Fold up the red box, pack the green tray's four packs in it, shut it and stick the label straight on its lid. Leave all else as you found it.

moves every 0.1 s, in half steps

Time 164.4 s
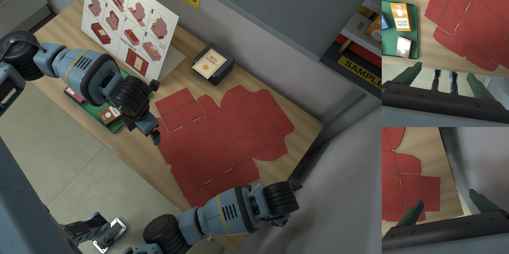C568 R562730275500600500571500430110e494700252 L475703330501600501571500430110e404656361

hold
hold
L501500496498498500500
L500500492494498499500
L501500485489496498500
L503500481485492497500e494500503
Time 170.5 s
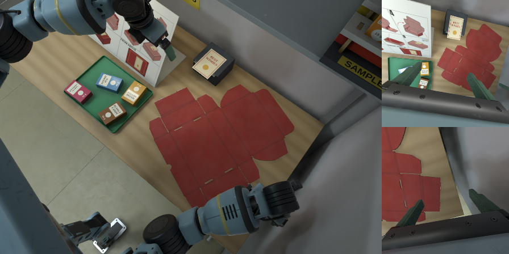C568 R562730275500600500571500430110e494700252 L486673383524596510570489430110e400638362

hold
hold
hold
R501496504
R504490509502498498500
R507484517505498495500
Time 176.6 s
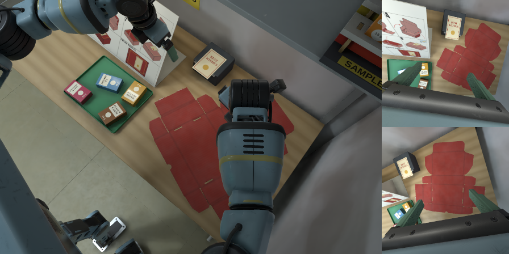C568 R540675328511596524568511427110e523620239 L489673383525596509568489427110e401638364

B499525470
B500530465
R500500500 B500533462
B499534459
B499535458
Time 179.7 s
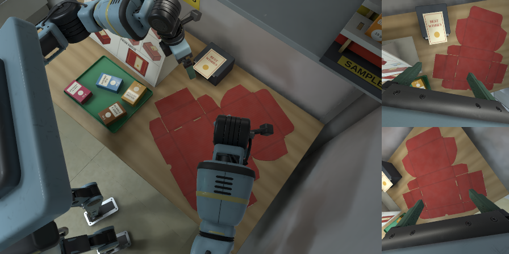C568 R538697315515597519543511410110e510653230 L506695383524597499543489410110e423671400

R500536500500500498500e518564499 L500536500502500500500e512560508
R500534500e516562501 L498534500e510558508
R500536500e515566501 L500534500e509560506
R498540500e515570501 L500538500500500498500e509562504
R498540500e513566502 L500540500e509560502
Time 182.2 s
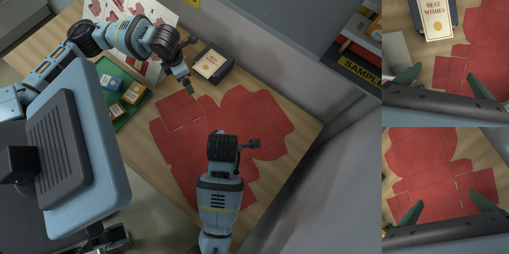C568 R538721315518596520543510410110e518699234 L505719383526597501543489410110e425697407

Le485454507
R500500500 Le487458505
L500500500e485458505
Re500502502 Le486458503
Le488464500
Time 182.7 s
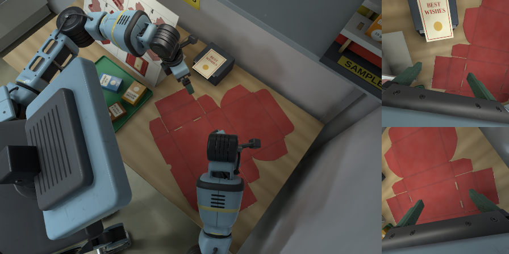C568 R538720315518596520543510410110e517698234 L505719383526596501543489410110e421685408

hold
hold
hold
Re501488496
Re502470487
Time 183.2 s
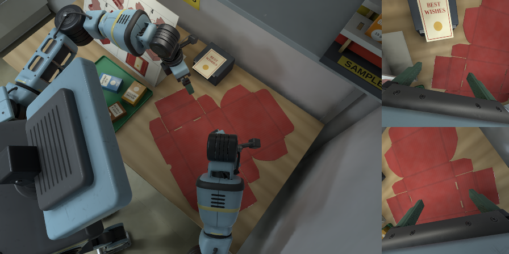C568 R538721315518596520543510410110e518698234 L505719383526596501543489410110e420683408

Re501454484
R500498500e499444482
Re499444482
Re495448485 L498502500e504508499
Re491448487
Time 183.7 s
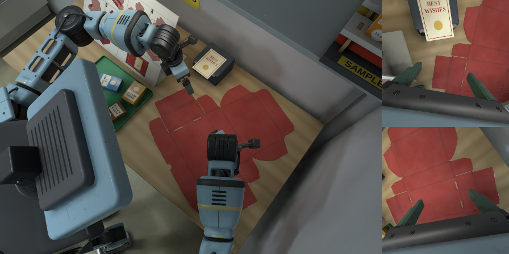C568 R538721315518596519543510410110e517684229 L505719383526597501543489410110e420684408

Re490446490
Re489450494
Re487450494
R500502500e483448497
Re480444502
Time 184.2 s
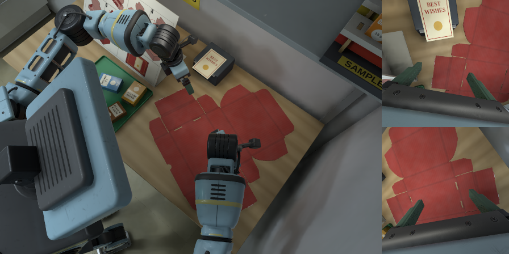C568 R538721315518597519543510410110e514670228 L505719383526596501543489410110e420683408

R498498500e480452504
Re477450506
Re477454506
R500498502
hold
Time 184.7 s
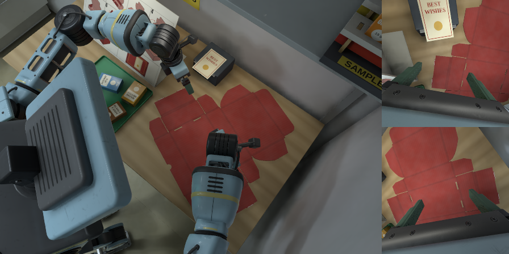C568 R538720315518597519543510410110e508658230 L505719383526596501543489410110e420683408

hold
hold
hold
R528520517506496499460 L540514476499496496460
R555538534512494498460 L580528452498492492460
R569548542512494500460e517548533 L599538442497492493460e576510451
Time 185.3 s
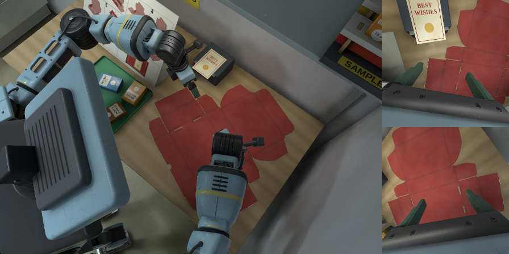C568 R543725319518596523545513412090e510663232 L513722378529596501545487411096e427685404

R565546543512494498460e513548538 L596538449497492493460
R561544543512496498460e510550543 L596540457496492491460
R563544543512498498464 L597546465496494489460
R565544543511500496500 L601550475496498489473
R560546539510502498500 L599554483496500489500
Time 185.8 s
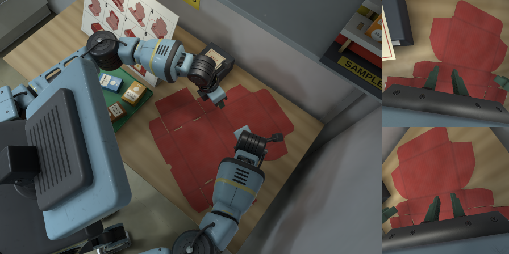C568 R560737330518592534548522415026e513678244 L540733367536593498548480415026e446691387

R546548530508502498500 L577558489498498490500
R528552519 L552562494498498492500
R512544510 L526552497
R505534503 L508536500
R502518502 L502520502
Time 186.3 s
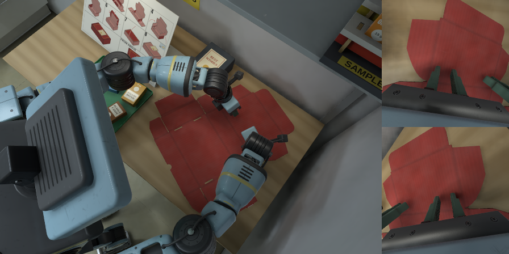C568 R567748335519591537547524415026e512689252 L552746366541591497548476415026e453699377

hold
hold
R494510477500506500500e510480466 L498516480498506502500e500498500
R485508454500510500500e518464433 L496512460498510502500
R480510439500512502500e516466426 L495512444498512502500e501502494
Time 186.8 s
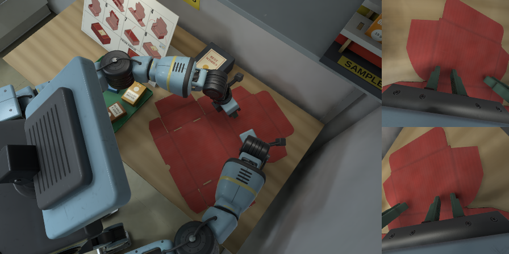C568 R566748331522590537545524414025e514685246 L552745363541591497545477414026e453697377

R480510437499512504500 L497514440498514500500
R480512439499512504500 L495512440496514501500
R481512443499512504500 L496514446496512503500
R487512462 L497512462496508503500
R495512483498504502500
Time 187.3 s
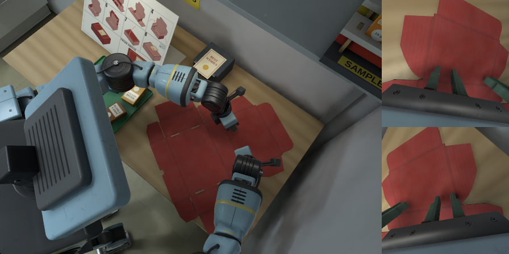C568 R561748317524591535536525410025e516678230 L551746350540591493536477409026e454698375

hold
hold
R507492507502500502500 L503494518502500500510
R514476518508502500500 L508478541508498498500
R525474536518502499500 L510478573513496495500
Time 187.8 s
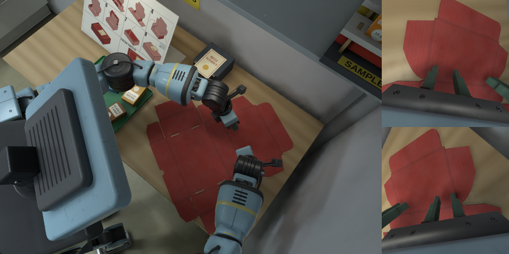C568 R562747318524590536535526410026e516678230 L551744352541591494535478409036e454697375

R532482549524502497500e501518518 L512484583517496493500
R534490552526502499500e502528522 L513492587519494494500
R534494549526502497500e504532520 L513496581517496495500
R527506536520502496500e504532520 L511510559513498495500
R517518523512500498500e500526512 L507528537507498497500
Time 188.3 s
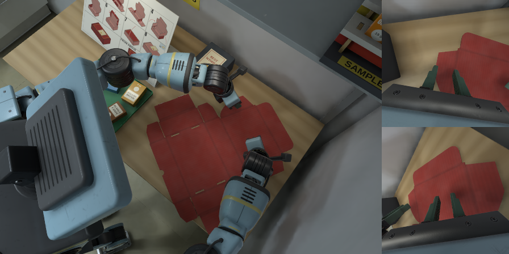C568 R571744331527579555534545418026e516686236 L555742375545588510538491408036e453696377

R509528513506500499500 L503534516504498499500
R503532504 L501526506
R500522500 L500516498
hold
R498520500
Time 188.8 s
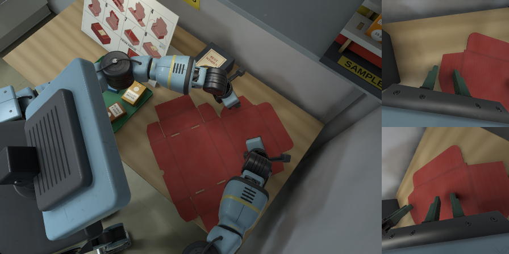C568 R572747333528577557535548419025e517689237 L555746377546588512539492408036e453698377

hold
hold
L504508497
L509506494498498500500
L512504488498498500500
L511504484
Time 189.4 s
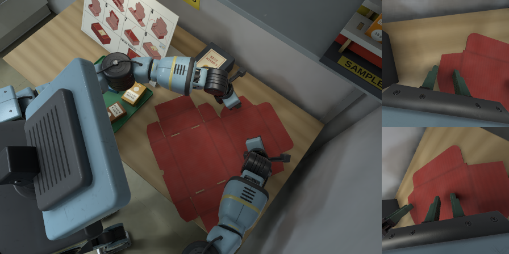C568 R572747333528577557535547419025e517689237 L556746376546588513540493409037e454698375

L508504488
hold
L506496491
L506488489
L508480488493502497500
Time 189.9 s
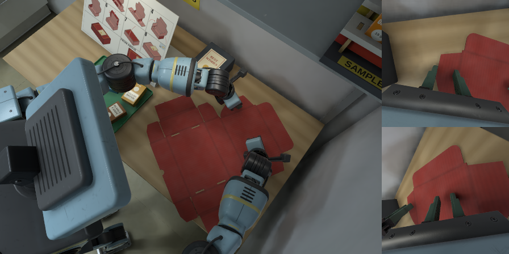C568 R572747333528577557535547419025e517689237 L556745376545588514541493409038e455698374

L510478486489502496500e494486503
L509474482489502494500
L510472478489502494500
L513474473485502495500
L514478469482502493500
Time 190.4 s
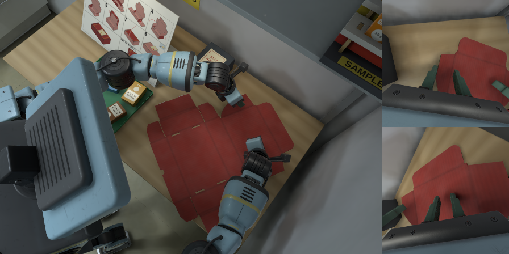C568 R572747333529577557535547419025e517689237 L557739374548587507540485410038e454695375

L517484462480502492500
L518492458480500492487
L518506458480502492500
L518520458480502494500
L517536462481502496500
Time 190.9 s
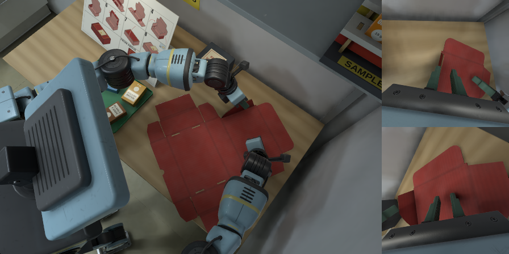C568 R572747332529577557535547419025e517689237 L560732366556583494538468413025e454695376

L516546466481502496500
L514554475479500498500
L514538479480500494500
L510520480484500493500
L507520484489500496500
